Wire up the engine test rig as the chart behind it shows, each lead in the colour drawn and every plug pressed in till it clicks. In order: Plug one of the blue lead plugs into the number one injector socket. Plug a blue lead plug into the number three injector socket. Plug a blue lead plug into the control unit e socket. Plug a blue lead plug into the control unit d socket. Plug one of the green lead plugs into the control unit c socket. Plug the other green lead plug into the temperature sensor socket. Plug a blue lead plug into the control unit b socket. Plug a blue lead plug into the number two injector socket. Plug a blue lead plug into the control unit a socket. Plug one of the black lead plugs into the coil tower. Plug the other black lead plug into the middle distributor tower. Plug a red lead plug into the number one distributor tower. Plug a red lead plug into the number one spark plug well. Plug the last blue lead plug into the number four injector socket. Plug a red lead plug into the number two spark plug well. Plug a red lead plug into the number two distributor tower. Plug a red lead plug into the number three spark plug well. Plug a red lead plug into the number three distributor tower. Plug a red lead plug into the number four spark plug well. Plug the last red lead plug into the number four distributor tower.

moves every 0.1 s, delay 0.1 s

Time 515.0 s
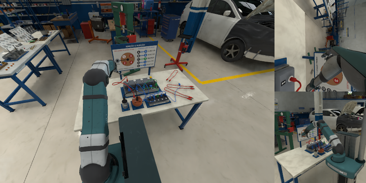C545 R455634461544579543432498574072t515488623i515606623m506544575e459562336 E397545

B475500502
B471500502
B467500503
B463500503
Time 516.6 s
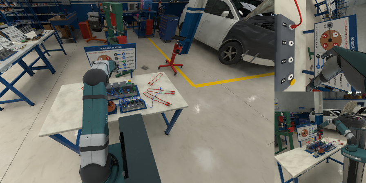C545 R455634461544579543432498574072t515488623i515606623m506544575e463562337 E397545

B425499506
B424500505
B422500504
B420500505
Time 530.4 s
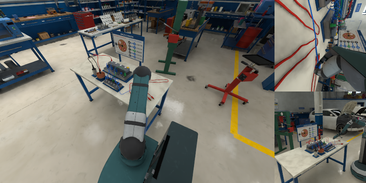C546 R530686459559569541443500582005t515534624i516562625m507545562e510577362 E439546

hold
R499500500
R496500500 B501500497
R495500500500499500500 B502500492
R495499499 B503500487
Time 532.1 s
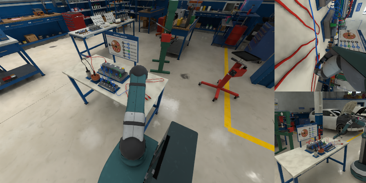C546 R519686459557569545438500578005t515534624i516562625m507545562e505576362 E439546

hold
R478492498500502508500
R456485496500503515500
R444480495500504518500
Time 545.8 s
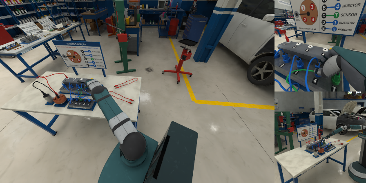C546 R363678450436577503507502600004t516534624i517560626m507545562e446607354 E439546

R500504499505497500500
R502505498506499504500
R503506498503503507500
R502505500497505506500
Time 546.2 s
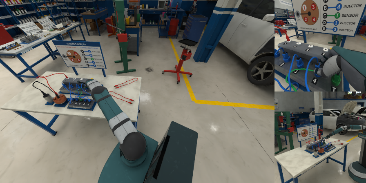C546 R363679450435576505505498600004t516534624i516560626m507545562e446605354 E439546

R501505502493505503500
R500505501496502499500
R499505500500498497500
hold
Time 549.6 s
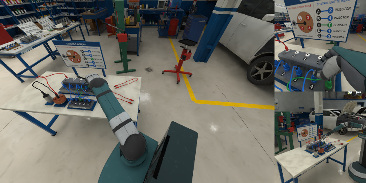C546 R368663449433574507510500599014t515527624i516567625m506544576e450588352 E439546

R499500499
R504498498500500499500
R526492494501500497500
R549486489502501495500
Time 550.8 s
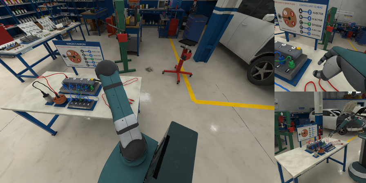C546 R419662437449585514515493599013t515527624i516566625m506543575e471558345 E439546

R569507485500504492500
R569508485499505492500
R569508485499505492500
R569508484499505492500
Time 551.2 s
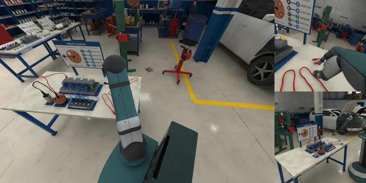C546 R447665430459590517519491598013t515527624i516566625m506543575e481552342 E439546

R570507484498506492500
R570507485498507493500
R570508485498507493500
R570508485498507492500
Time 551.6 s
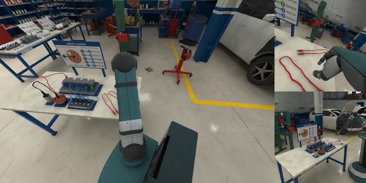C546 R478668423471594518528490596013t515527624i516566625m506543575e494547339 E439546

R570508485497507493500
R571508485497508493500
R571508486497508493500
R572507487496508493500
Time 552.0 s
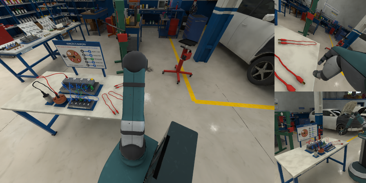C546 R502671418480597517535490593013t515527624i516566625m506543575e502547338 E439546

R572508485496509494500
R572508484496509494500
R572508483495508494500
R571507483495508494500
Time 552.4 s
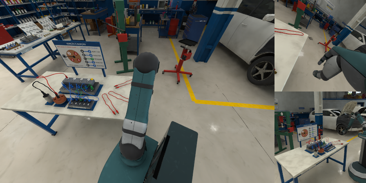C546 R530674412490599514545492589013t515527624i516566625m506543575e513548337 E439546

R572507483495508495500
R572508483495508495500
R572508483495507495500
R572508483495506495500
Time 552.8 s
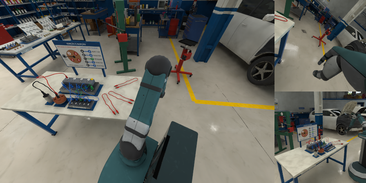C546 R561678404499600507555495583013t515527624i516566625m506543575e528552335 E439546

R572508483494506496500
R572508483494505496500
R571507484494505496500
R567507484495504497500
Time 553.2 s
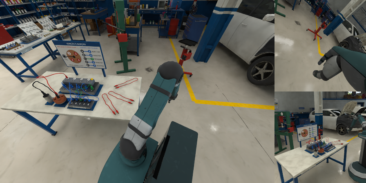C546 R585680398503600500561498579013t515527624i516566625m506543575e537556334 E439546

R544504489
R519501494499501499500
R504499498500500499500
hold
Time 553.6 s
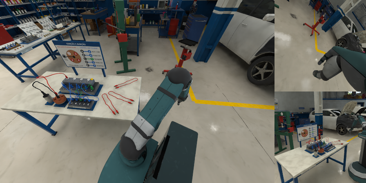C546 R603682394506600495564501577013t515527624i516566625m506543575e545561333 E439546

hold
hold
B500500503
B500500511
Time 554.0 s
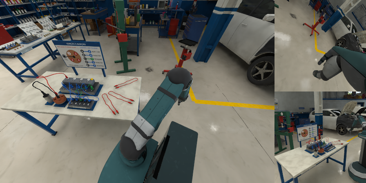C546 R604682394506600495564500577013t515527624i516566625m506543575e545561333 E439546

B500500523
B500500537
R499500500 B500500549
B500500559
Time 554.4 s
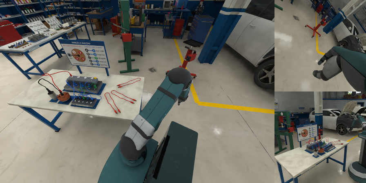C546 R604682394506600495564500577013t515527624i516566625m506543575e544561334 E439546

R499500501 B500500567
B500500574
B500500579
B500500582
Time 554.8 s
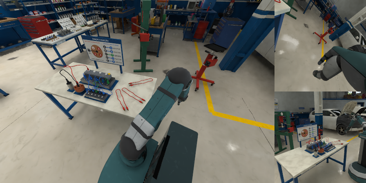C546 R603682394506600495564500577013t515527624i516566625m506543575e543561334 E439546

B500500583
B500500580
B499500577
B499500572
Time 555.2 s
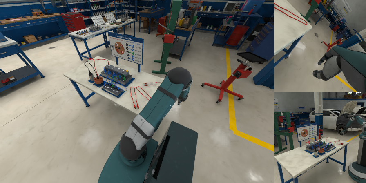C546 R603682394506600495564500577013t515527624i516566625m506543575e545561333 E439546

B500500564
R500500500 B500500555
B500500545
B500500533
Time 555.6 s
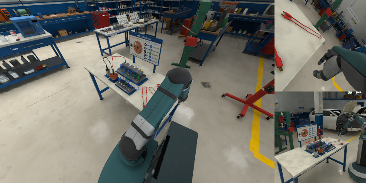C546 R603682394506600495564500577013t515527624i516566625m506543575e545561333 E439546

R501500499 B500500519
B501500506
B507500495
R500500500 B517500485
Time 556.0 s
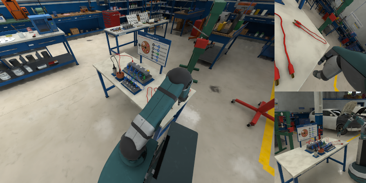C546 R604682394506600495564500577013t515527624i516566625m506543575e545561333 E439546

B528499475
B538499465
R500500499 B548498457
B556497451
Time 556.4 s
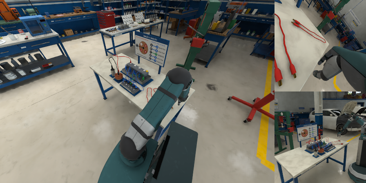C546 R604682394506600495564500577013t515527624i516566625m506543575e545561333 E439546

R500499500 B563497446
B567497445
R501500500 B571496442
B572496439
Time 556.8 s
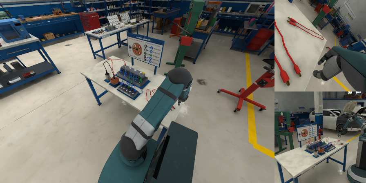C546 R604682394506600495564500577013t515527624i516566625m506543575e545561333 E439546

B571496441
B568496443
B565497446
B558497453
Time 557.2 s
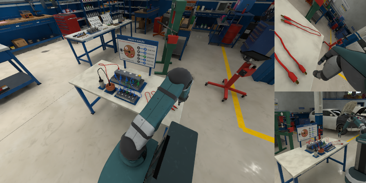C546 R604682394506600495564500577013t515527624i516566625m506543575e544561334 E439546

B551498459
B541498466
R500500500 B531499475
B520499483
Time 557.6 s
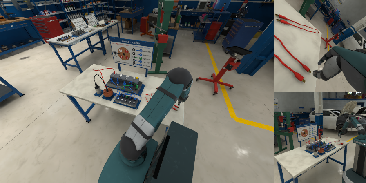C546 R604682393506600495564500577013t515527624i516566625m506543575e545561333 E439546

R500500501 B509499493
hold
hold
hold
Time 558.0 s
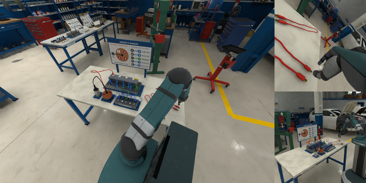C546 R604682394506600495564500577013t515527624i516566625m506543575e545561333 E439546

hold
R499516505500499500500 B500500500
R499531509
R499536509500499500500
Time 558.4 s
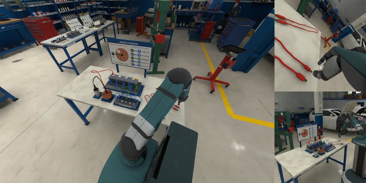C546 R604686395506600495563500578013t515527624i516566625m506543575e547566336 E439546

R500528506
R500520502
R499515500
R499512500
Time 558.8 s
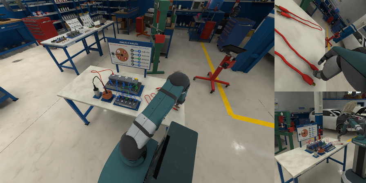C546 R604697397506600495563500578013t515527624i516566625m506543575e550573339 E439546

R500509500
R500505500
hold
Ri499501500
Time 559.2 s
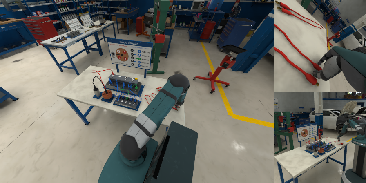C546 R604700397506600495563500578013t515527624i515566625m506543575e551574340 E439546

hold
Rt500504500i500496500
hold
R500500499t500504500
R500499499t500504500i500494500
hold
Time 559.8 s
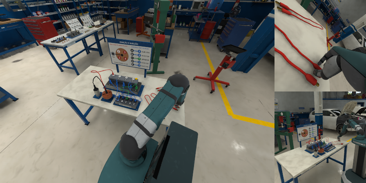C546 R604700397506600495563500578008t515531624i515563625m506543574e550574340 E439546

R500498500t500503500i500495500
Rt500499500i500498499
Rt500504499i501495498m500500499
R500500500499499499500t501508497i502492497m500500497
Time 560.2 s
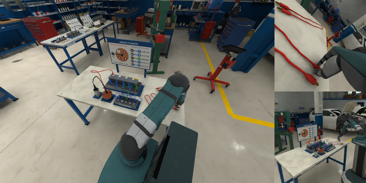C546 R604699397506600495563500578005t515532624i516560626m506543574e550574339 E439546

R500500502497494496500t501511497i501491497
R500500504495488493500m500500497
R500500505494485491500i501491497m500500497
R500500504494484490500m500500497
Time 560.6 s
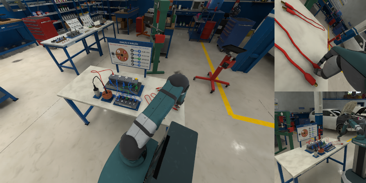C546 R604699398512599492556500583003t515533624i516558625m506544572e550574340 E439546

R499500504495484489500m500500497
R499501504495485489500
R499501504496485488500m500500497
R499501503496486487500
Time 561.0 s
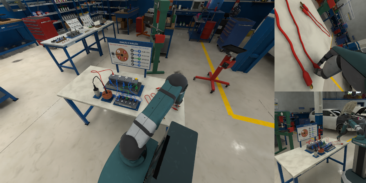C546 R605699400531595489534500594003t516533624i516558625m506544568e549575342 E439546

R498501503497486487500
R497502503497487487500m500500497
R498502503498487486500
R498503502498487485500
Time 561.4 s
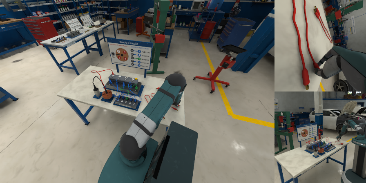C546 R605699401547588492517500599003t516533624i516558625m506544566e548575343 E439546

R498504502499488484500m500501498
R497505502500489484500
R497506501500490484500
R497506501501491484500
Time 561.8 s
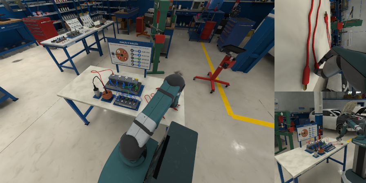C546 R605700402566575500500500600003t515534624i516558625m507545563e548578345 E439546

R498505500501495490500
R499504500500498496500
hold
hold
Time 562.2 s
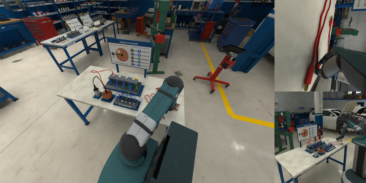C546 R604700403576564507491500600003t513534624i516559625m507545562e549581346 E439546

R500504500t504507498i501492498
R500505500t504505499i501494499
Rt504504499i501496499m500500501
R500505500t504503500m500500502
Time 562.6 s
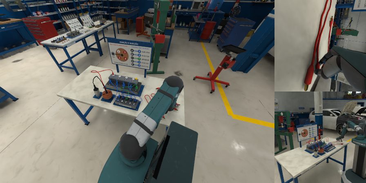C546 R604700403577564507491500600003t513534624i516559625m507545562e549582346 E439546

Rt504502500i501497499m500499503
Rt503502500i500498500m500499504
R500505500t502504499i500497499m500499504
Rt502509497i501492497
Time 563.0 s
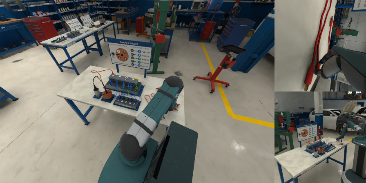C546 R604701403577564507491500600004t515532624i516559625m507544566e549582347 E439546

Rt503515495i502486495m500501500
R500504500t504517495i503485495m500501498
R500502500m500500497
R500498500m500500497
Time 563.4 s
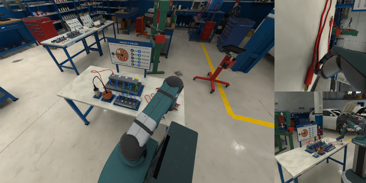C546 R604700403577564507491500600003t515534624i516558625m507544566e549582346 E439546

R500493499i502485494
R500485500t502515495i502484494m500501498
R500478500
R500472500
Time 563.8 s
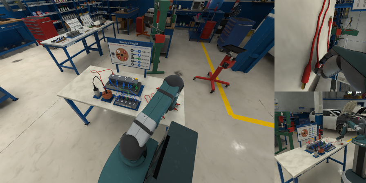C546 R604698403576564507491500600003t517534624i516559625m507545564e548579345 E439546

R500472500
R500481500
hold
hold
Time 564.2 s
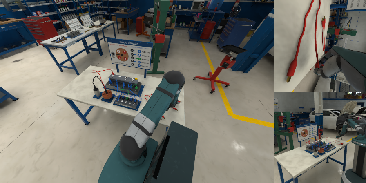C546 R604687403576564507491500600003t517534624i516559625m507545563e545571342 E439546

hold
hold
hold
R500500500
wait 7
